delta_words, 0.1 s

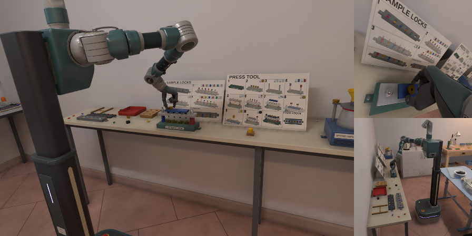R -64 329 1228, 0 100 0, 82 0 57, 19, tips 15 23 125, 15 71 125, 7 43 74, -10 40 66, -21 39 59. Base. Camera 457, -2 31 95, 100 8 0

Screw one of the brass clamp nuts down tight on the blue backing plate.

R right 1 cw 7 close 8t500506500i500495500m500500500r500500500l501500499 B500500500
